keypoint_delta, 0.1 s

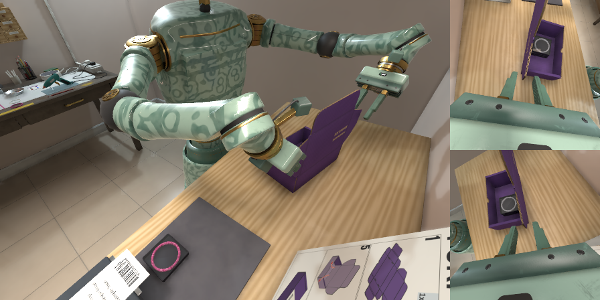R 119 320 341, 50 77 40, 60 3 -80, 32. L 372 320 533, -52 77 -37, -59 -1 80, 32. Base. Camera 475, -4 63 77, 100 7 0

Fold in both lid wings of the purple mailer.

R511512509515505470476503521 L489512492523505477485504529 B500500500
